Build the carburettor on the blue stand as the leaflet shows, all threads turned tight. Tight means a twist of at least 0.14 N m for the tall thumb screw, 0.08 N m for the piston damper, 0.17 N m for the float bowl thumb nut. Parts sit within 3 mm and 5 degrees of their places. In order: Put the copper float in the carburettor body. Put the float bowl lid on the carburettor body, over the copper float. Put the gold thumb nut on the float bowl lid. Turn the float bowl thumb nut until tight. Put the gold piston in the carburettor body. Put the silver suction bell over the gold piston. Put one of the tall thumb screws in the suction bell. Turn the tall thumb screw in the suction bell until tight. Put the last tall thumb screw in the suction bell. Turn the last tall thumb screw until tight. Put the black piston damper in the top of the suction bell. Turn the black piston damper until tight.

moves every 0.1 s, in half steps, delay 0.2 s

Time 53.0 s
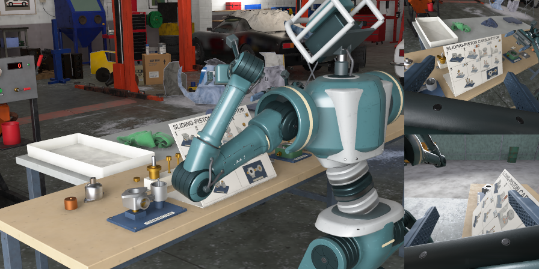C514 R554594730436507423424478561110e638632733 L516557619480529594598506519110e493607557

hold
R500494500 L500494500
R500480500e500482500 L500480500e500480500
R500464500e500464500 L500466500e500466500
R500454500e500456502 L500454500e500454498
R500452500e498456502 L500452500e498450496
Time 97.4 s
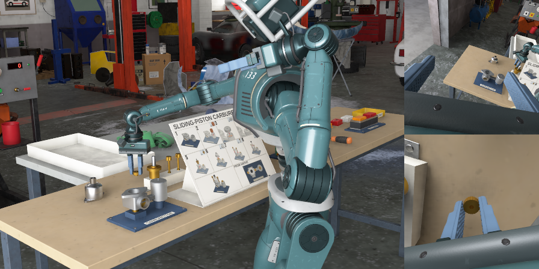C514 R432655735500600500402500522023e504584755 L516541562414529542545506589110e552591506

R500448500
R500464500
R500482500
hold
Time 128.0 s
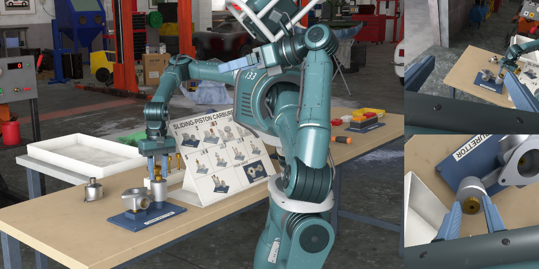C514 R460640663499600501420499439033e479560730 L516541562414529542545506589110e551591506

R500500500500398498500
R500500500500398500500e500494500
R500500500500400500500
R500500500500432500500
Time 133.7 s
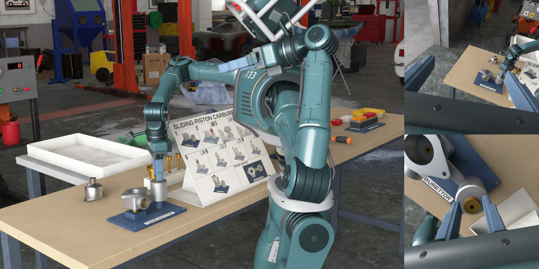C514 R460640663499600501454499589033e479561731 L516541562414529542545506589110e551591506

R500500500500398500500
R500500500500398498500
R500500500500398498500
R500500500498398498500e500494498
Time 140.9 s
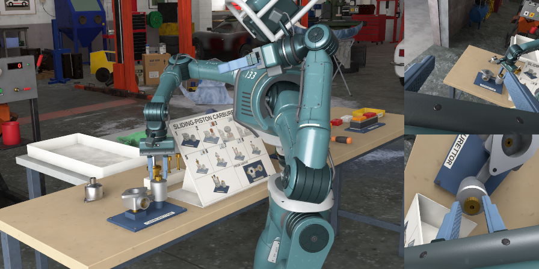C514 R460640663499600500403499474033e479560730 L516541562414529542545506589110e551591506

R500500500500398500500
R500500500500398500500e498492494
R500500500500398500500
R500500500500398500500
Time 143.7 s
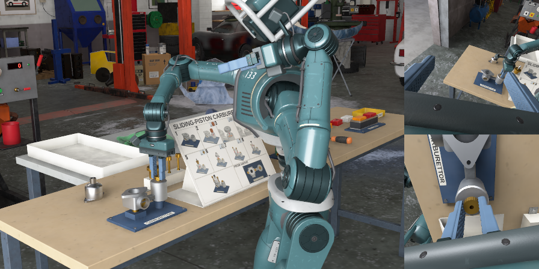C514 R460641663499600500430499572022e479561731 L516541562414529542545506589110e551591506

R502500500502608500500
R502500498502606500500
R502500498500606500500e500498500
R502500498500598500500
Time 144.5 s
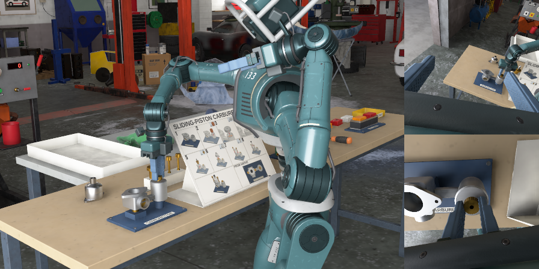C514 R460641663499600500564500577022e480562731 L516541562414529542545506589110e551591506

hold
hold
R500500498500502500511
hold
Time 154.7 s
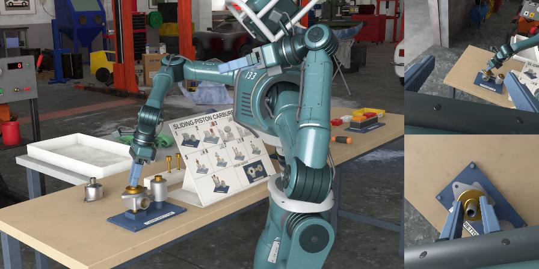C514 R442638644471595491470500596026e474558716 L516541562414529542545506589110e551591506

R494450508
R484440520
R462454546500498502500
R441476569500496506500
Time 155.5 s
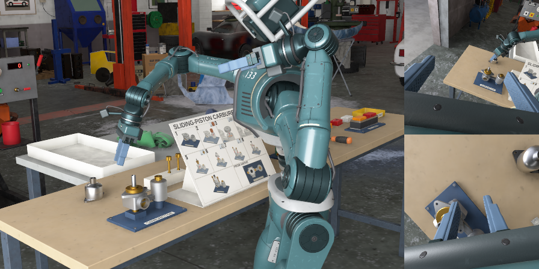C514 R426625662467594490467498594037e480553730 L516541562414529542545506589110e551591506

R431518581506496504500
R433526581504496502500
R439536573498494500500
R445546565494492498500
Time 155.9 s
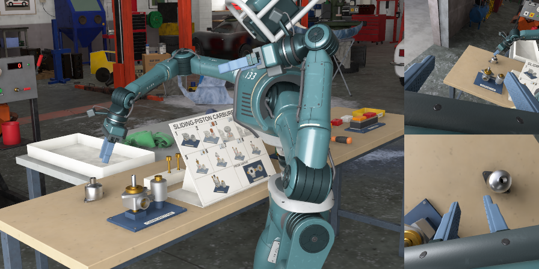C514 R411629680464593494465493593037e482557734 L516541562414529542545506589110e551591506

R460554548492492498500
R474556530492492498500
R486546514494494498500
R494532504
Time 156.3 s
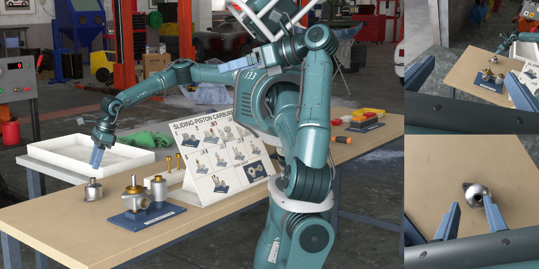C514 R401640691467593486459499591037e481566734 L516541562414529542545506589110e551591506

R500516500
hold
hold
R500500502
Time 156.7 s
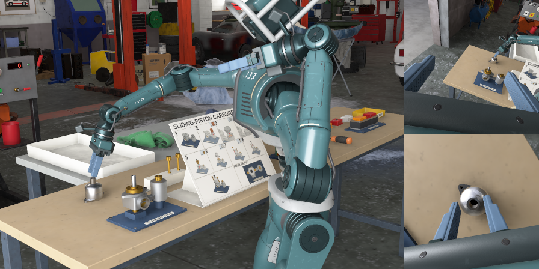C514 R400645692468593485458500591037e481569733 L516541562414529542545506589110e551591506

R500502502
R498514502500502500500
R498526502500504500500
R498528500
R500522500
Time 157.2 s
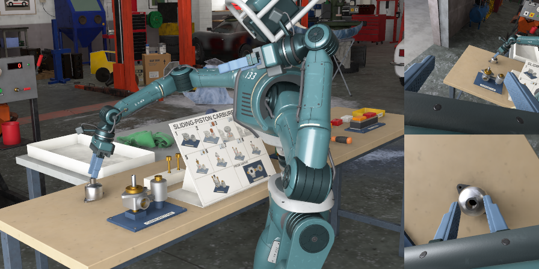C514 R400648692467593485459500591037e480571732 L516541562414529542545506589110e551591506

hold
R500502498
R498500498500500500463
hold
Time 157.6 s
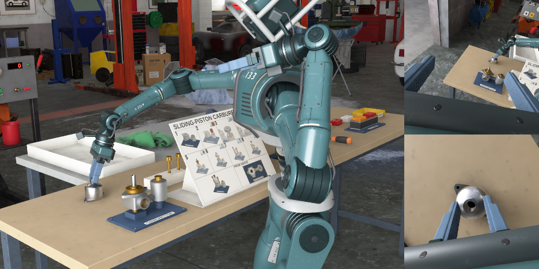C514 R400651692467593486460500592037e480572732 L516541562414529542545506589110e551591506

R500500500
hold
hold
hold
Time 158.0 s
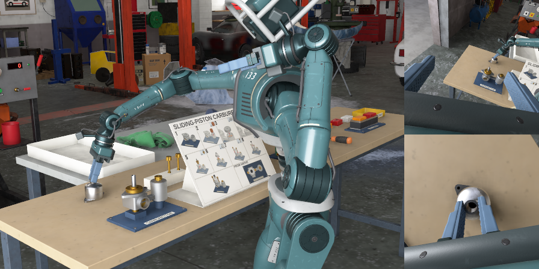C514 R400651692467593486460500592021e480572731 L516541562414529542545506589110e551591506

R500480500
R502456500
R502426500500502500500
R508410498500504500500
R520400492500506500500e516442522
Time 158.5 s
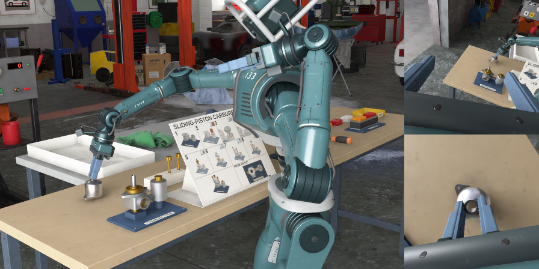C514 R400644692467593486460500592021e481568734 L516541562414529542545506589110e551591506

R534402486500508500500e520442524
R552414480500510500500e528444528
R570432473500510500500e532452530
R584454465500510498500
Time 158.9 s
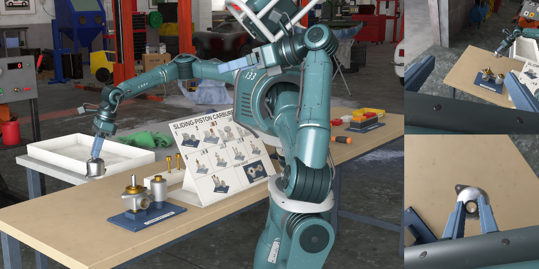C514 R406623690466593487465500594021e486555739 L516541562414529542545506589110e551591506

R590468457500508498500
R587478445500508498500
R579480431500510500500
R563480417500510500500
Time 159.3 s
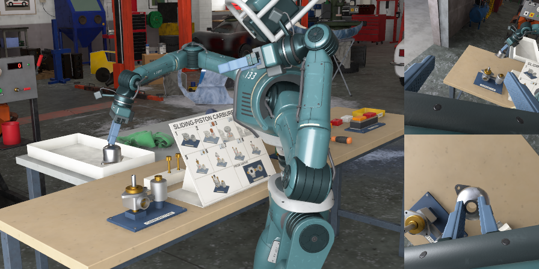C514 R425614682466593490472500596021e491549744 L516541562414529542545506589110e551591506

R547480406500508500500
R535484400500508498500e459472432
R525488400500508500500e457474420
R519500410500508500500e463484424
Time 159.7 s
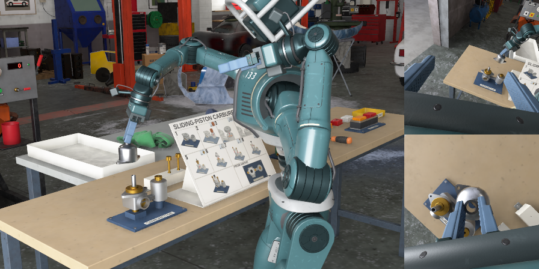C514 R438610664465593492478500598021e484544733 L516541562414529542545506589110e551591506

R517512424
R510528454498502500500
R504538480
R502542496
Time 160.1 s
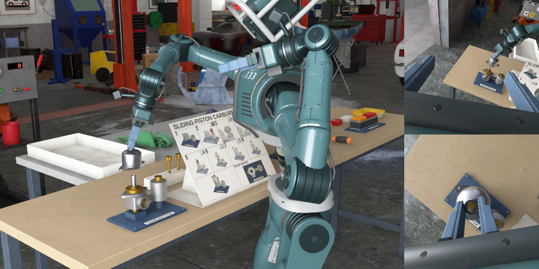C514 R442611645465593494483500599021e478543719 L516541562414529542545506589110e551591506

R500542500
R500538500
R500530500
R500516500
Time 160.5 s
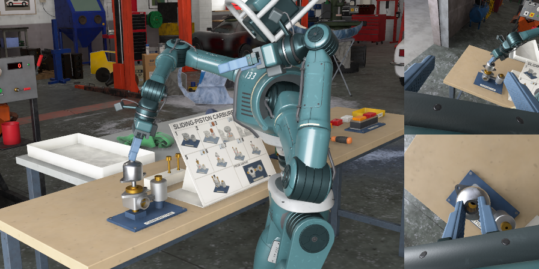C514 R442620644465593494483500599021e476547717 L516541562414529542545506589110e551591506

hold
hold
R502504500
R502510498502502500500
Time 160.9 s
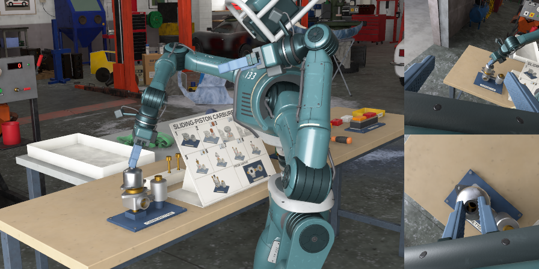C514 R442623644465593494483500599021e475549717 L516541562414529542545506589110e551591506

R502512498
R500512498
R500512500
R500512500
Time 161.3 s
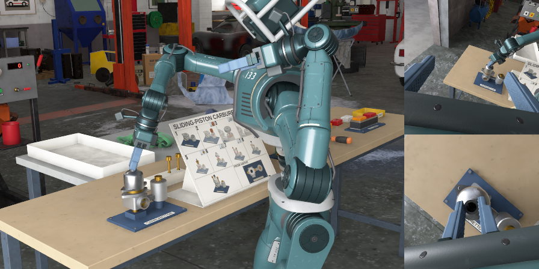C514 R442626644465593495484499599021e475550716 L516541562414529542545506589110e551591506

R500510500
R500508500
hold
hold
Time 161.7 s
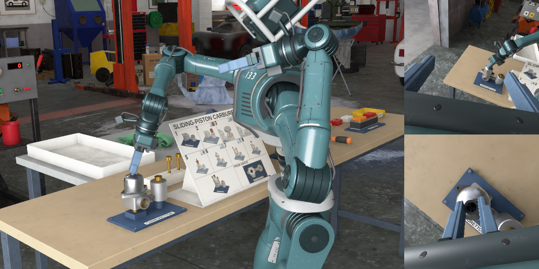C514 R442628644465593495484500599021e474551716 L516541562414529542545506589110e551591506

hold
R500504500500500500513
hold
hold
hold
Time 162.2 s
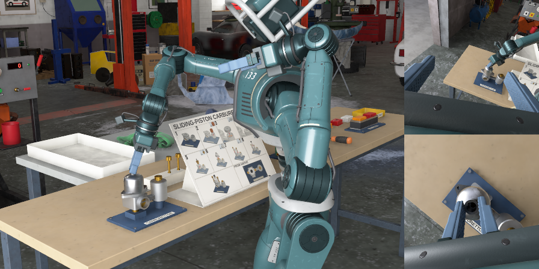C514 R442629644465593495484500599030e474552716 L516541562414529542545506589110e551591506

R500492500
R500478500e504482502
R500462508e510474512
R498446524498500498500e518472530
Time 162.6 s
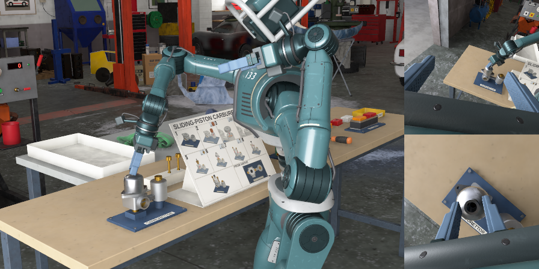C514 R442627644465593495484500599034e475550716 L516541562414529542545506589110e551591506

R496446550496500496500e528478552
R493458578496502494500e539486576
R493476598498502494500e547496582
R493488604502504496500
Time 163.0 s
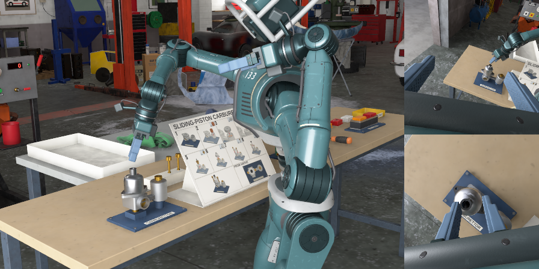C514 R442617652466594493484502599034e481545727 L516541562414529542545506589110e551591506

R495494606504504498500
R499496606504506500500
R507498606506506502500
R517498606508506502500e565508561
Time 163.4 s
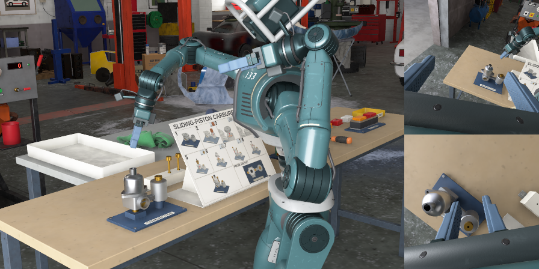C514 R440614674469595495487501599034e492547745 L516541562414529542545506589110e551591506

R527498604508506500500
R535496600508506496500
R543498596508506492500
R553500592506506490500
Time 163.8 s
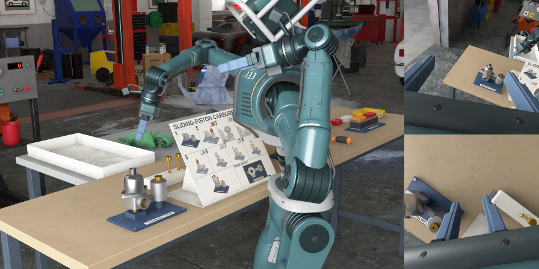C514 R444613698468595501492496600034e508550758 L516541562414529542545506589110e551591506

R557510589502506486500
R557526585500506480500
R553548572498504476500
R543568554496502474500
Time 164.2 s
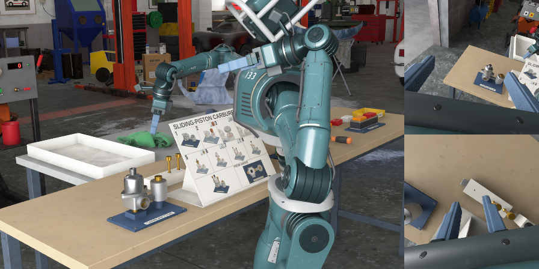C514 R455615718476597505496494600034e525558767 L516541562414529542545506589110e551591506

R532576536494502476500
R520572520494500480500
R510558510496500486500
R504544502498500492500
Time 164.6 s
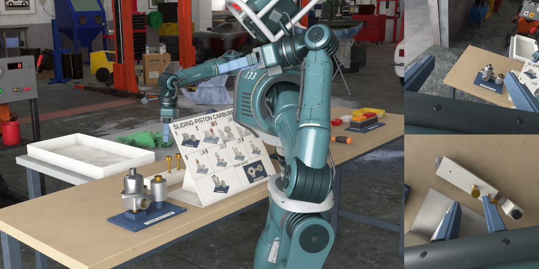C514 R464630729495600501497498600034e528562768 L516541562414529542545506589110e551591506

R500526500
R500510500
hold
hold
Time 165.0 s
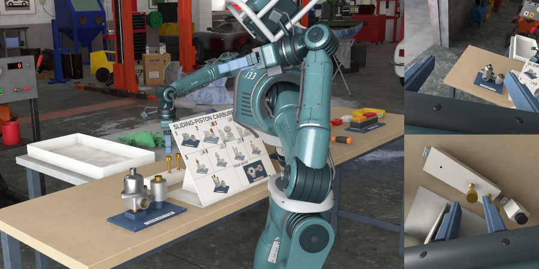C514 R465638730500600500496500600034e526563768 L516541562414529542545506589110e551591506

hold
R498514500
R496530502
R498532502
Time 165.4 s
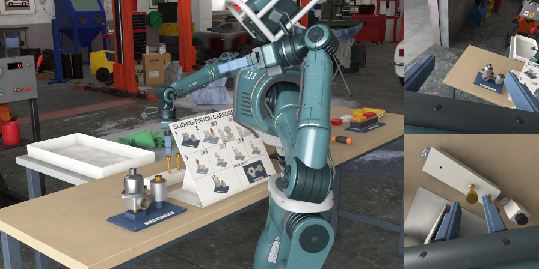C514 R465639730500600500496500600034e526563768 L516541562414529542545506589110e551591506

R498522500498500500500
R500512500
R500502500500500500500
hold
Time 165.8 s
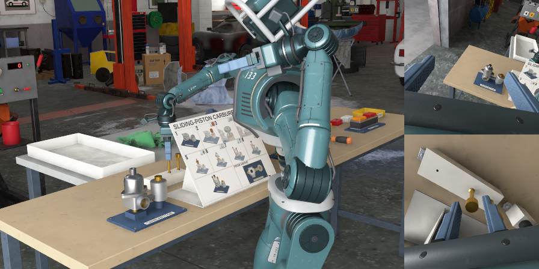C514 R464644730500600499496501600034e524563767 L516541562414529542545506589110e551591506

R500500500500500500466
hold
hold
hold
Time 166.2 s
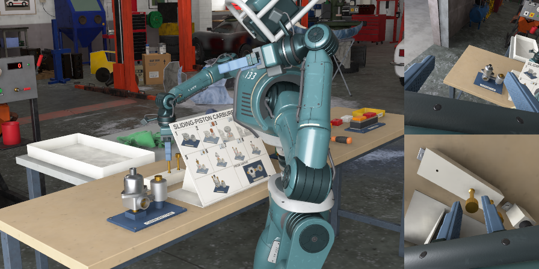C514 R464644730500600500496500600022e524563767 L516541562414529542545506589110e551591506

hold
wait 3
R500486500
R500470500
R498456498500498500500
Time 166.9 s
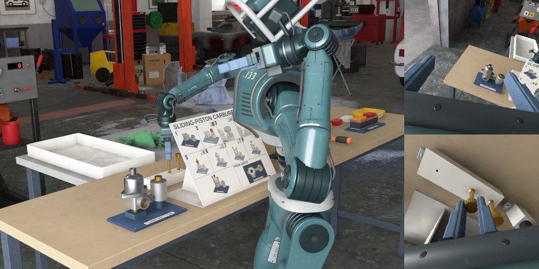C514 R464644730500600500496500600018e524563767 L516541562414529542545506589110e551591506

R496444496500492500500
R490426488500476500500
R484414476500460500500
R472418456500446498500
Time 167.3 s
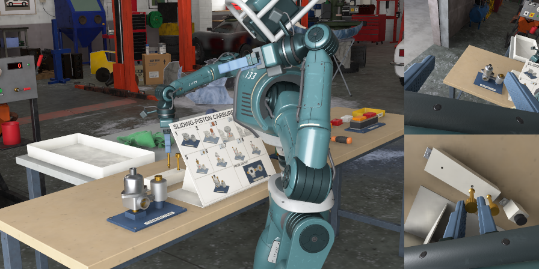C514 R464633729500600500492500600018e526562768 L516541562414529542545506589110e551591506

R463434438500440498500
R453456426500440500500
R449472420498442500500e420464457
R453484414498440500500e420470451
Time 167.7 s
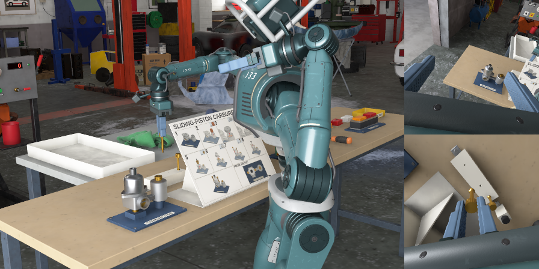C514 R457617718501600500452500588018e514556763 L516541562414529542545506589110e551591506

R457490410498440502500e425476445
R467492404498440500500
R477490402500440500500
R487490400498440500500
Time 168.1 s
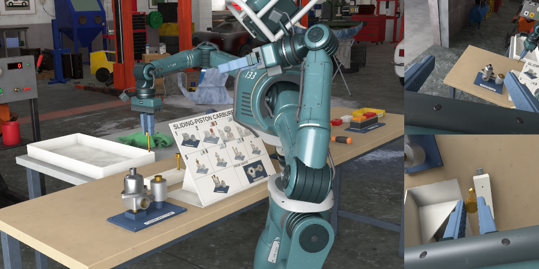C514 R448613699501600500418500558018e497550751 L516541562414529542545506589110e551591506

R495490402498440500500
R505490400498440500500
R513492400498440500500e459488438
R515498402498444500500
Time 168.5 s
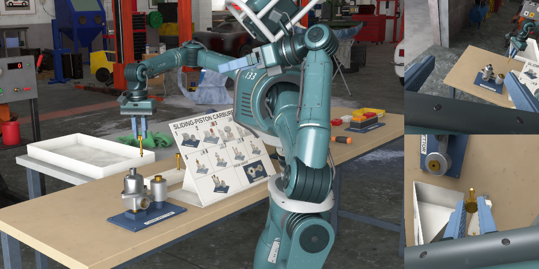C514 R446611677501600500401501515018e485548737 L516541562414529542545506589110e552591506

R515508410498452500500
R513524430498466500500
R508536454500482500500
R504540476500492500500
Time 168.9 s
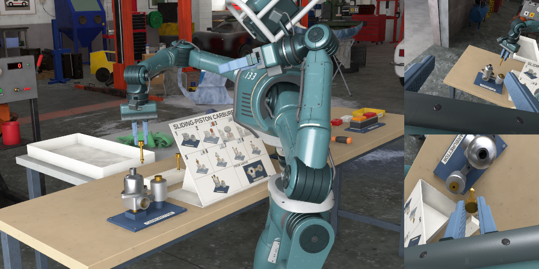C514 R449612656501600500403501475018e478548723 L516541562414529542545506589110e552591506

R502540494
R500536502
R500530502
R500516500
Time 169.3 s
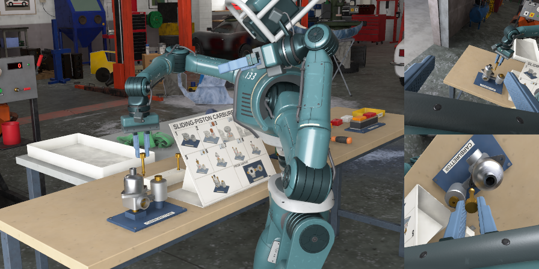C514 R450621652501600500405501470018e476553720 L516541562414529542545506589110e552591506

hold
hold
hold
R502506502498500504500
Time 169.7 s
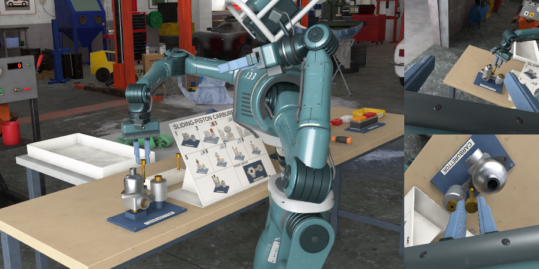C514 R450624652501600500405501470018e475554720 L516541562414529542545506589110e552591506

R504512502
R502512502
R500510500500500502500
R500510500
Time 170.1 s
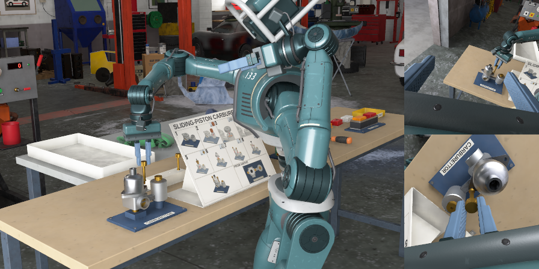C514 R451626652499600499405499470018e476555721 L516541562414529542545506589110e552591506

R500510500
R500508500
R500506500
R500504500
